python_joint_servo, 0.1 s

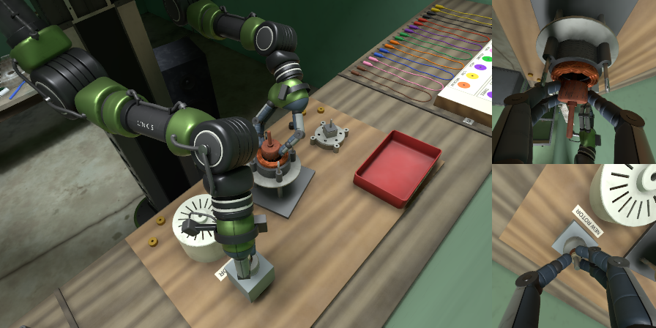R joints -14 21 74 -32 -74 -121, 631 -136 133, -2 2 -100, -75 66 2, 6, tips 0 -12 145, 12 11 146, -12 12 146. L joints -1 -12 106 30 -45 -159, 494 84 157, 17 -68 -71, 97 25 -1, 34, tips 0 25 145, 12 -26 147, -12 -26 147. Torso joints 759. Base. Camera 841 -254 658, -53 39 -75, 69 72 -11
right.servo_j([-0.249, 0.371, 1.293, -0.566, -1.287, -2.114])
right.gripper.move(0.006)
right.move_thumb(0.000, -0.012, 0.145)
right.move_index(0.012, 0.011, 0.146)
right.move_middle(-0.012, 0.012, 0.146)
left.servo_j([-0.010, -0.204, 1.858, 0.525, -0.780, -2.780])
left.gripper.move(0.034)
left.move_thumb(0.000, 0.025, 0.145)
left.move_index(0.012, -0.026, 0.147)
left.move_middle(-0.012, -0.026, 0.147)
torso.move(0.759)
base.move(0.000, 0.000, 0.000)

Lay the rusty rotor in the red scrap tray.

right.servo_j([-0.249, 0.370, 1.295, -0.566, -1.286, -2.114])
right.gripper.move(0.000)
right.move_thumb(0.000, -0.008, 0.143)
right.move_index(0.012, 0.008, 0.145)
right.move_middle(-0.012, 0.009, 0.145)
left.servo_j([-0.010, -0.205, 1.881, 0.515, -0.797, -2.766])
left.gripper.move(0.019)
left.move_thumb(0.000, 0.000, 0.134)
left.move_index(0.012, -0.003, 0.139)
left.move_middle(-0.012, -0.004, 0.139)
